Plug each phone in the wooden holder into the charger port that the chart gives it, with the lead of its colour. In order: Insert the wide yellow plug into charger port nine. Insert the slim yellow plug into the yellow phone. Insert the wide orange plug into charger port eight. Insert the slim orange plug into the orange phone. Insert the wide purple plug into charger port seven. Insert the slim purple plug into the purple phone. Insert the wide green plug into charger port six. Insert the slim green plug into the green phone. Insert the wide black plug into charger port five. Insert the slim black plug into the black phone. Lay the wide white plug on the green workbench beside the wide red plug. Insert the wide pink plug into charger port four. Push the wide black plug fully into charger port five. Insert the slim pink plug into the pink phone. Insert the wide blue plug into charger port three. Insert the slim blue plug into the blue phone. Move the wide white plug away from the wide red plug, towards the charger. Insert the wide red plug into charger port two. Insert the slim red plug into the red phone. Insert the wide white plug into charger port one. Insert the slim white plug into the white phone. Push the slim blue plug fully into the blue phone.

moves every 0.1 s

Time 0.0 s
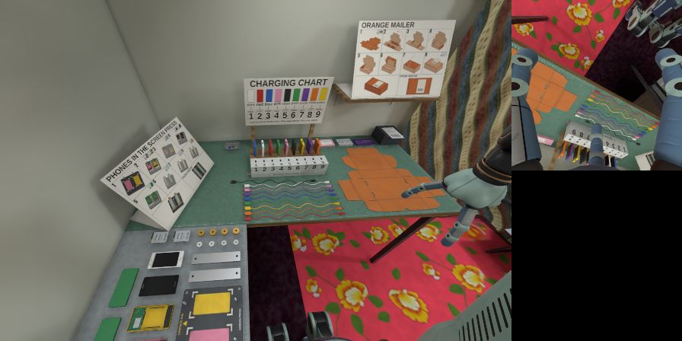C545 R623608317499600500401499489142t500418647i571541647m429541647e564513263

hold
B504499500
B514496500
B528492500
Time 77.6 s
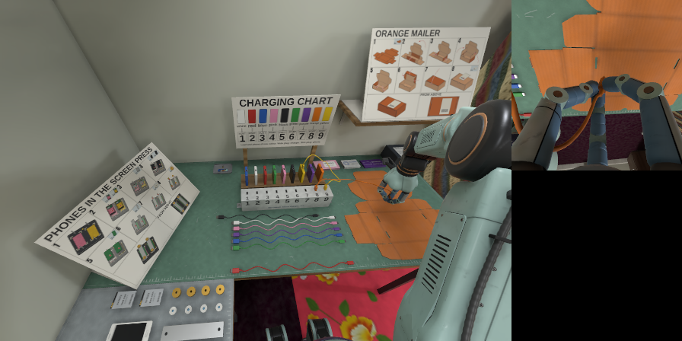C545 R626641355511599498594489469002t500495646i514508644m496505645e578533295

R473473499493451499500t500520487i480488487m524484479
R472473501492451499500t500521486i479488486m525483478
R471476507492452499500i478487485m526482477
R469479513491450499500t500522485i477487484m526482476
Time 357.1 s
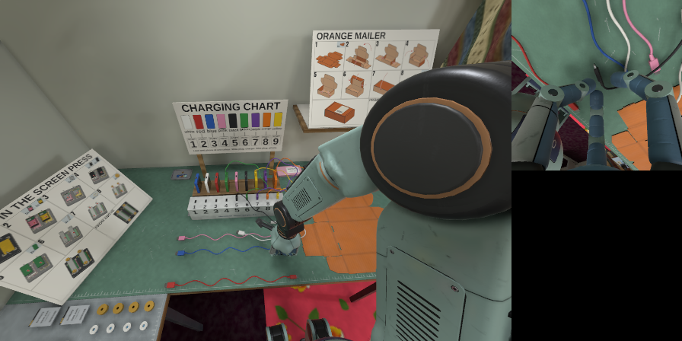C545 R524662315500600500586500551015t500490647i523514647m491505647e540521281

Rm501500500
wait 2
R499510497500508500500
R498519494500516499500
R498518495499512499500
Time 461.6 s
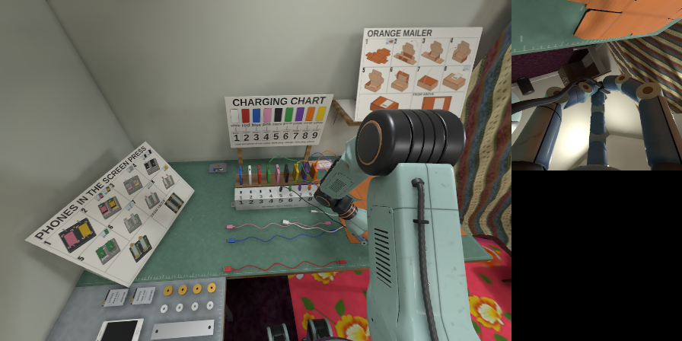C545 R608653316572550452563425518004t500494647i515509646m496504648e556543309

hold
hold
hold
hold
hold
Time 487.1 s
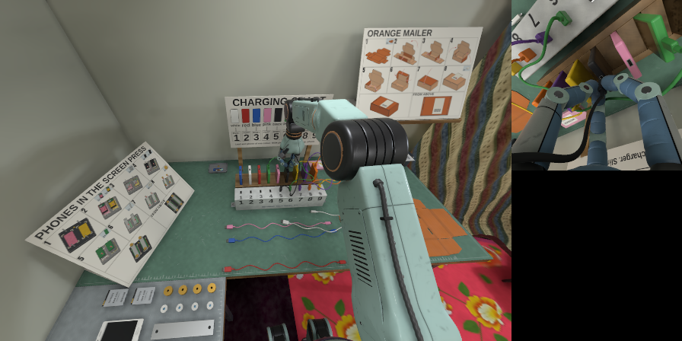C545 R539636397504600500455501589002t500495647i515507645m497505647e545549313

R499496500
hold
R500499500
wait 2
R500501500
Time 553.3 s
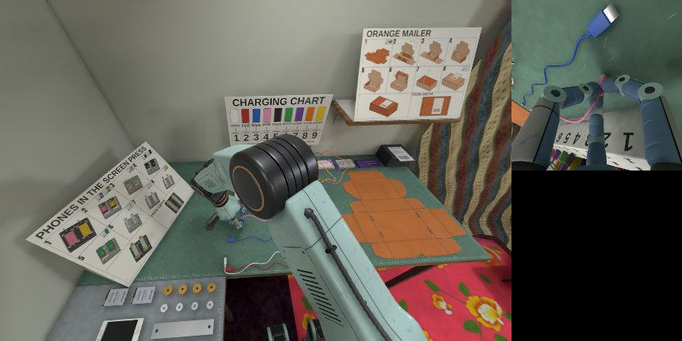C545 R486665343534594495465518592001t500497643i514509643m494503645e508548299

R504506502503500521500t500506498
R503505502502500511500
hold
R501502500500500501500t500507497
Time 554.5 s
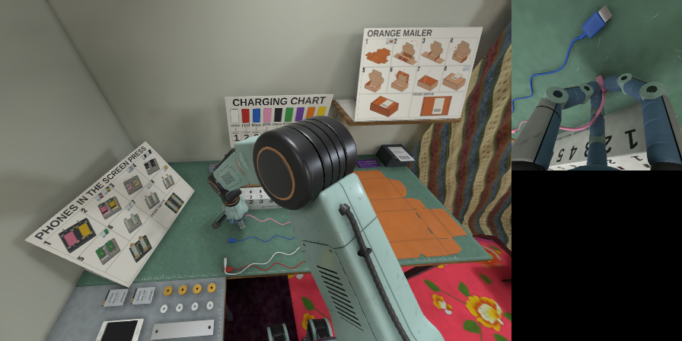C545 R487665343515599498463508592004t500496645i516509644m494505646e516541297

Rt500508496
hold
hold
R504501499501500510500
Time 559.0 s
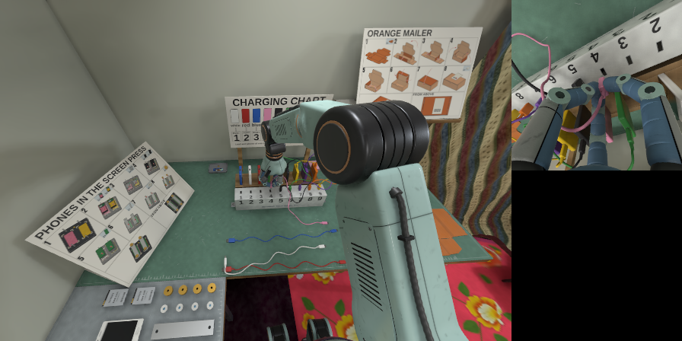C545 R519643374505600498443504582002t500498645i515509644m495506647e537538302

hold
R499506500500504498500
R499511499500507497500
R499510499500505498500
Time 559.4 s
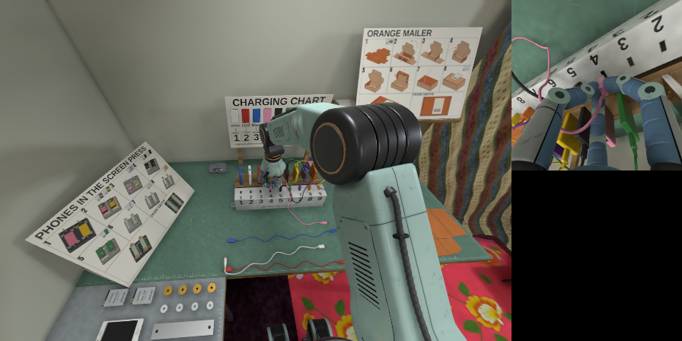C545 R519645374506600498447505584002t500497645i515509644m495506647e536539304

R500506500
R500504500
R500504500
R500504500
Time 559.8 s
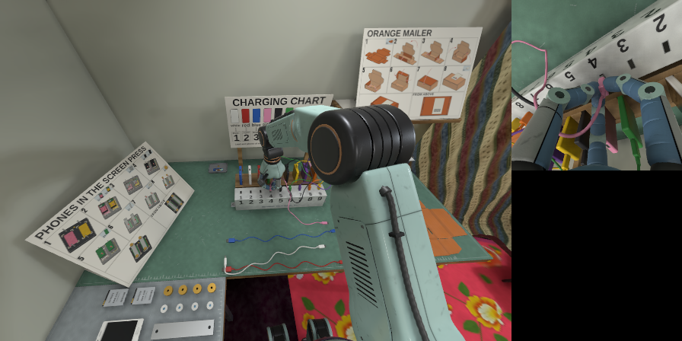C545 R519647374507600498449506586002t500498645i515509644m495506647e535540304

R500504500t500519487i479488487m526482477
Rt500521485i477486484m529481474
Rt500524483i474485481m531479470
hold
Ri474485482
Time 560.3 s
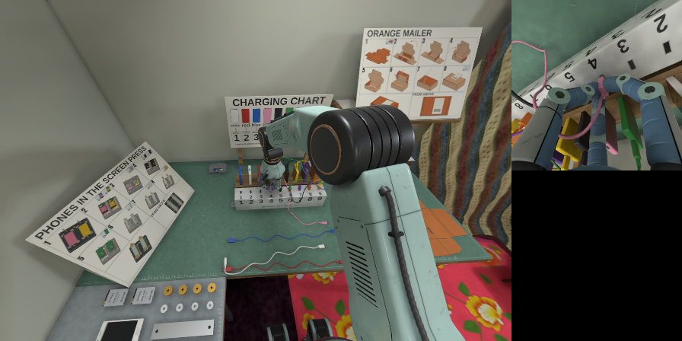C545 R519648374507600498449506586002t500498645i515508643m495506646e535540304

R500503500500499499500
R500504500500496499500
R500505500500492500500
R500506501500491500500t500523483
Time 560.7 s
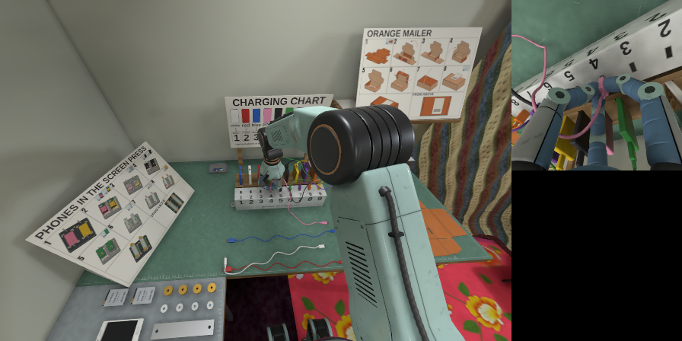C545 R519648374508600499442506582002t500498645i515508643m495506646e535540304

R500506501500493500500
R500505500500503500500
R500506499499513500500i475485482
R500506499499518500500
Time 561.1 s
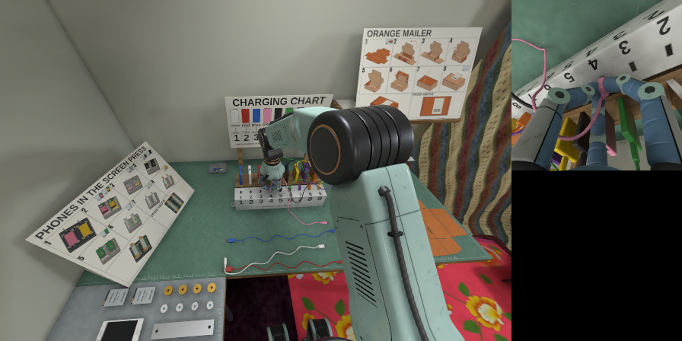C545 R519648374507600498450506586001t500498645i515508643m495506646e535540305

R500506499500517500500
R500508500500506500500
R500510501500494500500
R500511501499485499500
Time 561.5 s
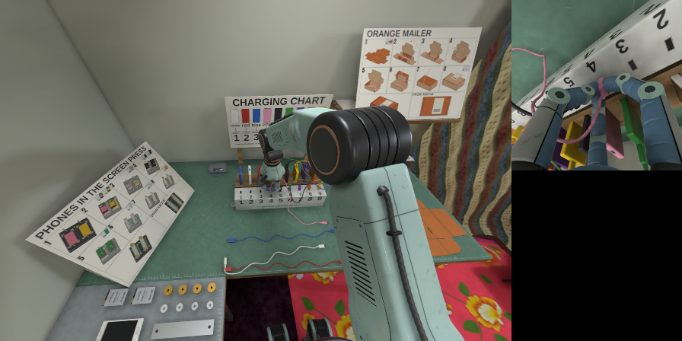C545 R519650374507600498453505588001t500498645i515508643m495506646e535540305

R500508501500482499500
R500508500502494500500
R500508499503507500500i475485483
R499508499500512497500
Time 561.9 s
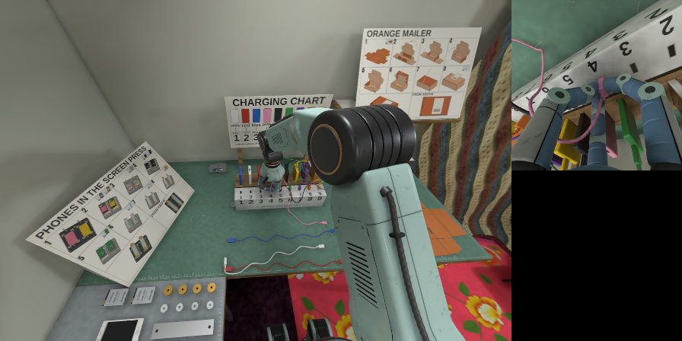C545 R519650374508600501450503586001t500498644i515508643m495506646e535539304

R498508500497510496500
R499509502495502499500
R500509502494494503500
R502509501498492505500
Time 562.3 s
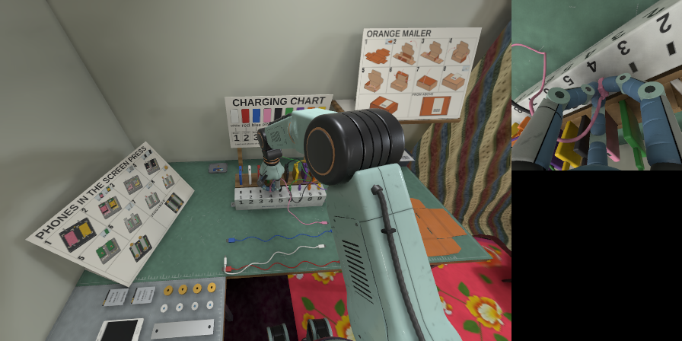C545 R519650374507600495449508586001t500498645i515508643m495506646e535542307

R502509500502495504500
R500509499502499500500
R499509500501502497500
R499508500500502497500
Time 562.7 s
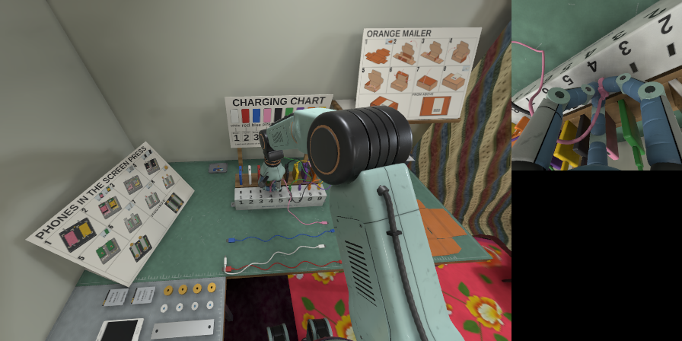C545 R519650374506600498448505586001t500498644i515508642m495506646e535541305

hold
hold
R500506500m530480471
R500504500t500513490i481490490m521485481
R500502500t500493499i495498499m501496495
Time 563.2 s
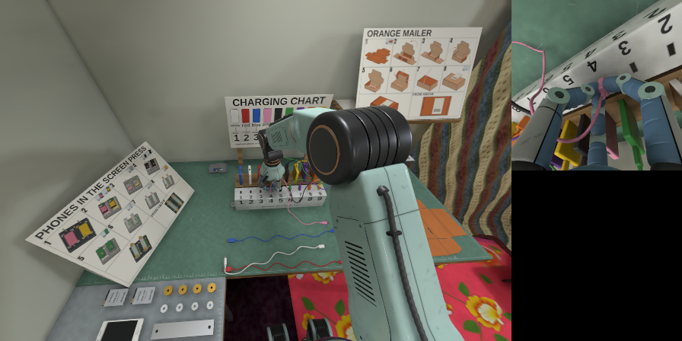C545 R519650374507600498449505586002t500497644i515508643m495506646e535540305

R500502500t500482502i505503504m486505500
Rt500478503i506505504m485507501
R501500499t500480502i507505503
R500497500t500492500i504503501
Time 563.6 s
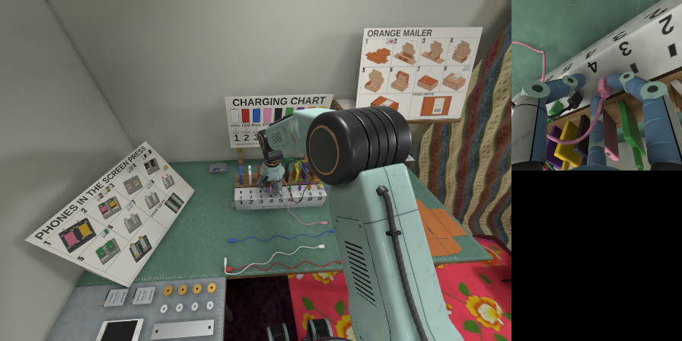C545 R519650374508600498449506586032t500474647i521512647m481511647e535541305

R500495500t500499500i501501500
R500491500t500502500
R499486500
R497480500t500501500
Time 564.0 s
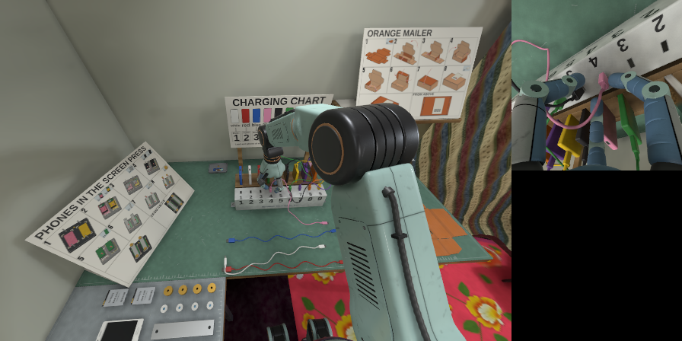C545 R519645374508600498449506586033t500475646i521513647m479512647e535539303

R495478500
R496486500
hold
hold
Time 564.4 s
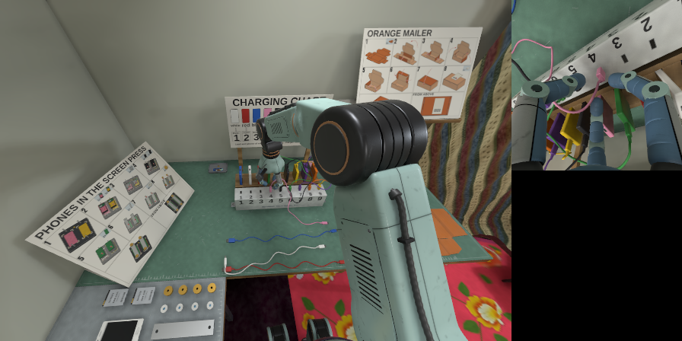C545 R518640374508600498449506586032t500476646i521513647m479512647e535537301

R500500500i510506500
Ri515508502
Ri516509503
Ri516509501
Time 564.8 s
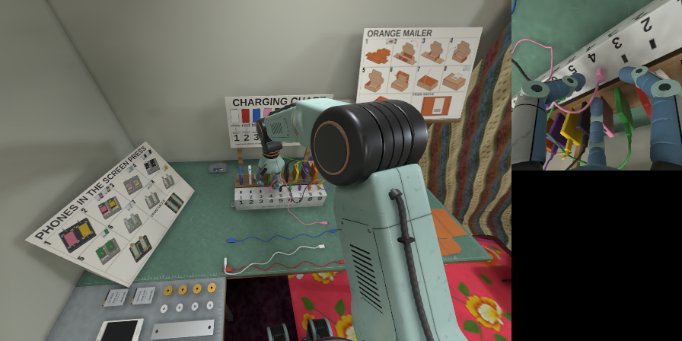C545 R518640374508600498449506586042t500476646i534520648m479512647e535537301

Ri514508499
Ri512507498
Ri511506498
hold
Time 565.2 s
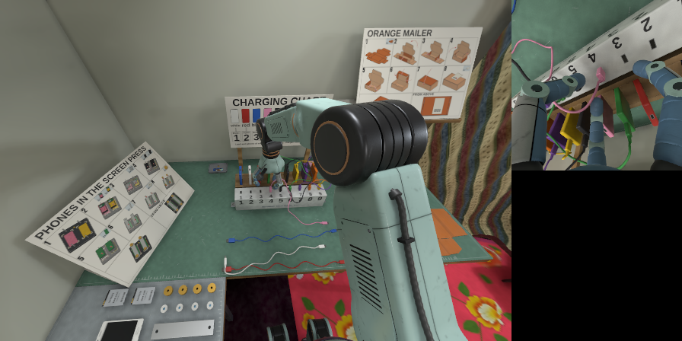C545 R518640374508600498449506586054t500476646i550529647m479512647e535537301

hold
hold
R508497500501499504500i501501500
R516496500502497508500
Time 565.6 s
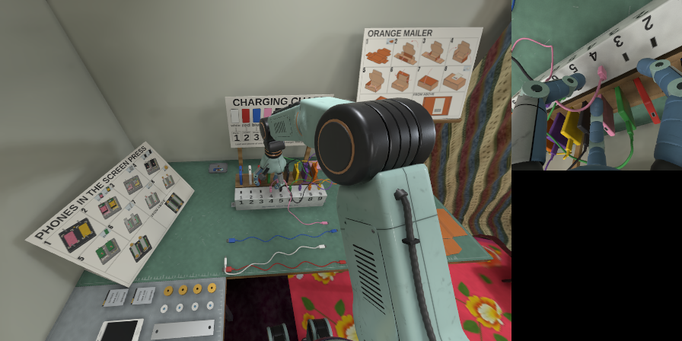C545 R519640374506600499448504586057t500476646i553530647m479512647e537536301

R521500499
R520507499500499502500
R512510500
R506511500
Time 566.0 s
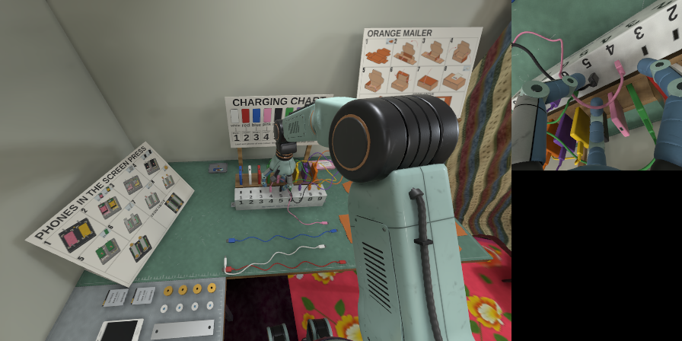C545 R526642373500600500446500584057t500476646i553531647m479512647e541535300

R502508500
R501505500
hold
R500501500
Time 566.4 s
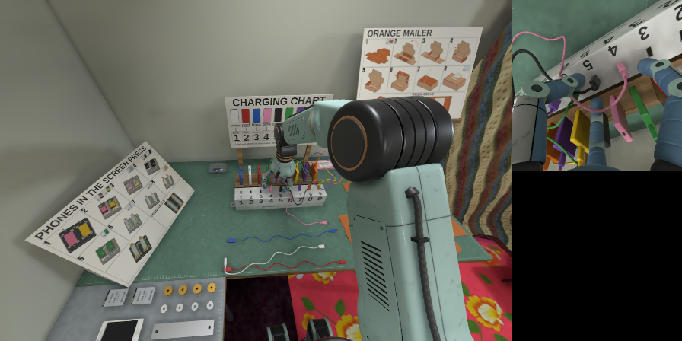C545 R527644373500600500446500584057t500476646i553531647m479512647e541535301

hold
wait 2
R499501500
R499501499
R499501499
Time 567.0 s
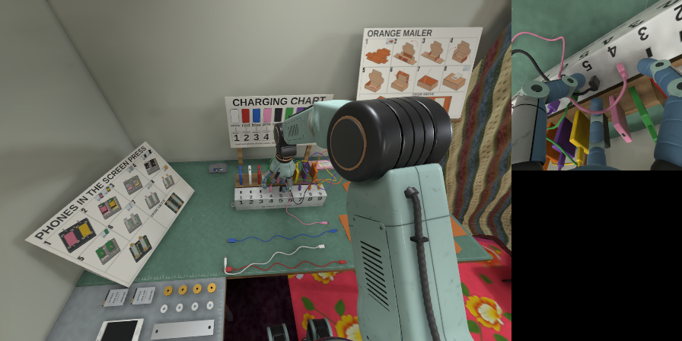C545 R527644373500600500446501584057t500476646i553531647m479512647e541536301

hold
hold
hold
Rt500504501m503498501
hold
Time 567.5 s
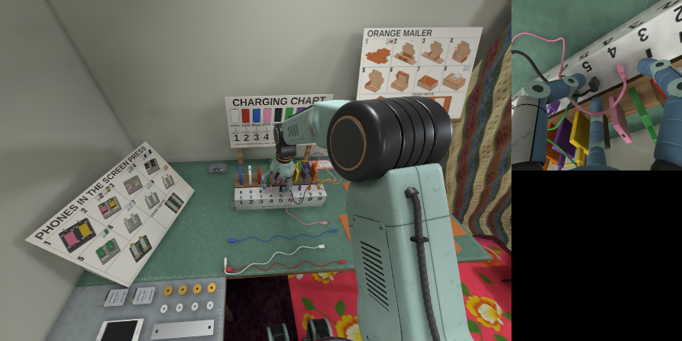C545 R526644373500600500446501584055t500477647i553531647m480511647e541536301

Rt500504501
Rt500504501m503498501
Rt500505500m504498500
Rt500506500m504498500
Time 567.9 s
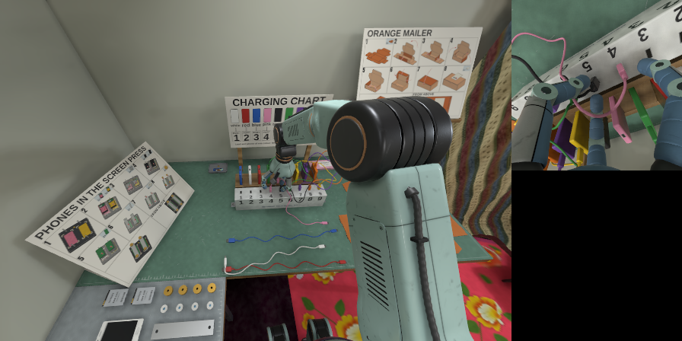C545 R526644373500600500446501584048t500483648i553531647m484509648e541536301

Rt500506499m505497499
Rm505497499
Rt500503499
Rm505497498
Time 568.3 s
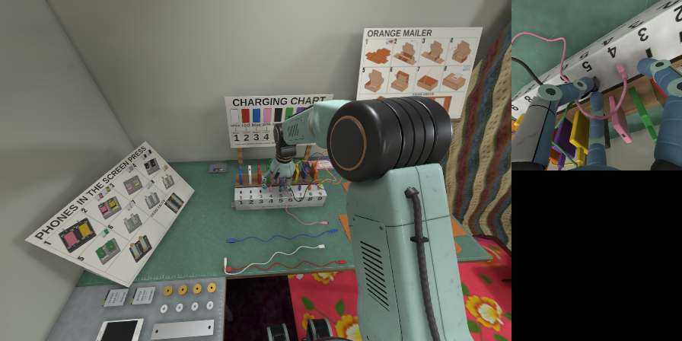C545 R526644373500600500446500584043t500487647i553531647m488507648e541535301

Rm506496497
Rm506496497
Rm506496497
R500501500m508494495
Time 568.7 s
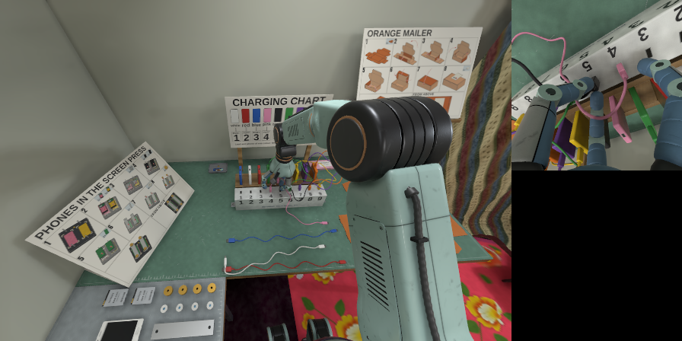C545 R526644373500600500446500584042t500487647i553531647m488507648e541535301

R500502501
R499503502m509494495
R499503503t500503499m509494495
R498504503t500505498m509494495
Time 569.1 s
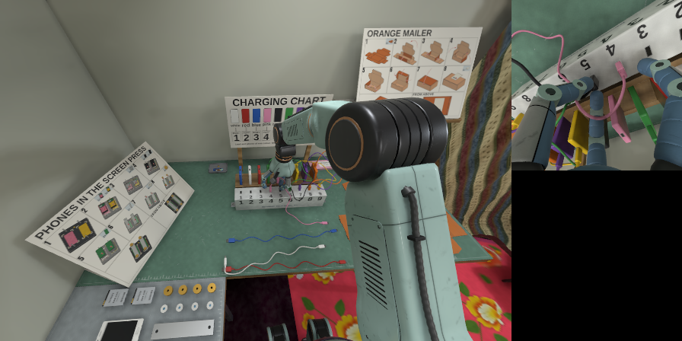C545 R526645374500600500446500584041t500487647i553531647m490506647e541536302

R499505502t500506497
R499506501t500507496
R499506500t500508496
R499506500m507494496
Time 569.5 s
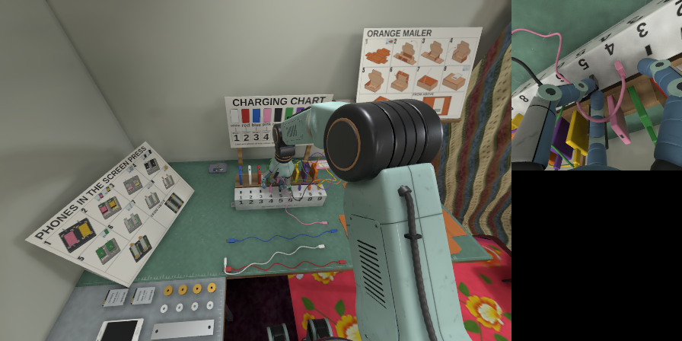C545 R526646375501600500446500584040t500489646i553531647m491506646e540537303

hold
R499505499
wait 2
R499506499
R499507499
Rt500498502m499499501
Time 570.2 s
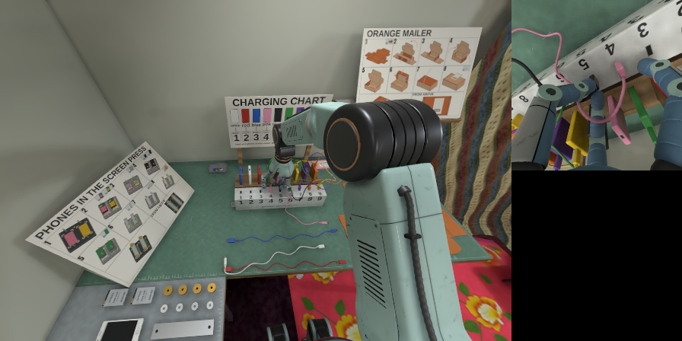C545 R526646375501600500446500584039t500490645i553531647m491507646e540537303

R499508499t500497503m498497501
Rt500496504m498496501
Rt500494504m498495500
Rm497494500
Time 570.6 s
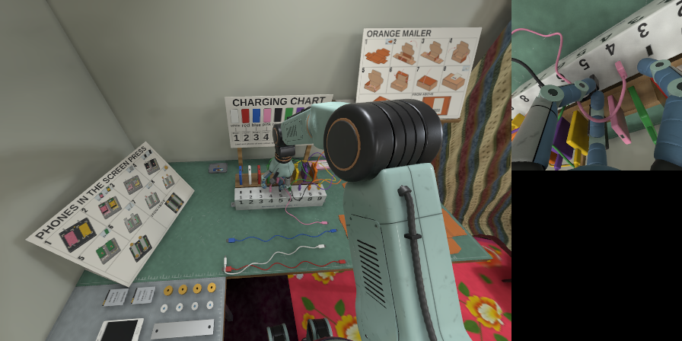C545 R526646375501600500446500584040t500490647i553531647m490507647e540537303

Rm497494499
R499508499
R499506499
R499504499
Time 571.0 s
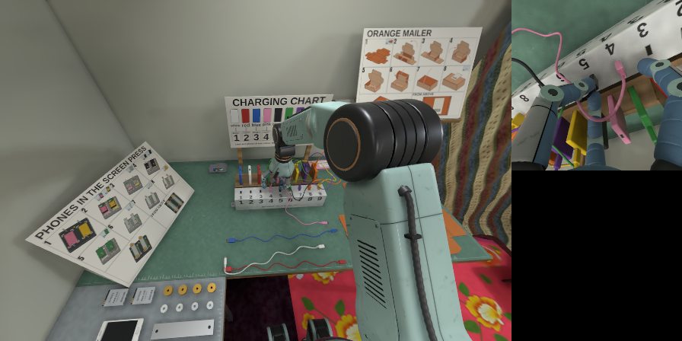C545 R526645375501600500446501584041t500489647i553531647m488502646e540537303

R499502499
R499500500m504505501
R499499500m506507500
Rm508507500
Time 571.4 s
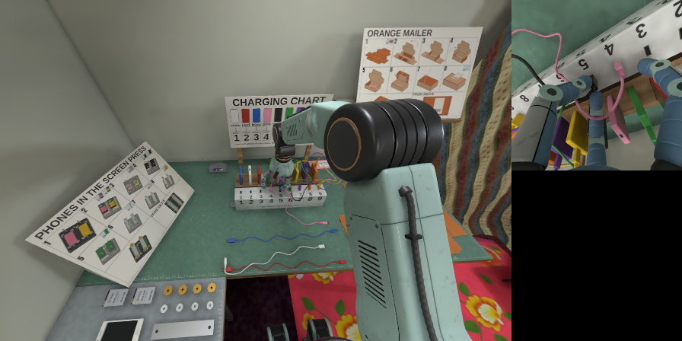C545 R526645375500600499446501584044t500484650i553531647m490508647e540537303

R500500500m508506498
Rm502500499
Rm498497500
Rt500494499m492498500
